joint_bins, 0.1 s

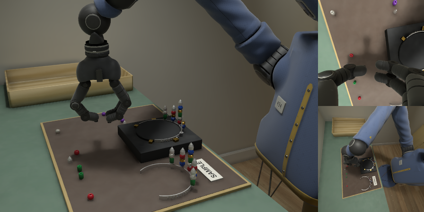R joints 138 12 -123 97 -63 44 -7, 734 19 891, -2 0 -100, -100 2 2, 17, tips 0 -21 159, 15 19 160, -15 19 160. Torso joints 335. Base. Camera 767 856 1262, -20 -91 -37, -98 22 0

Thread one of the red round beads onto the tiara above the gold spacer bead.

123 125 124 121 130 126 124 29 128 128 128 128 128 128 128 128 128 128 128 128 128
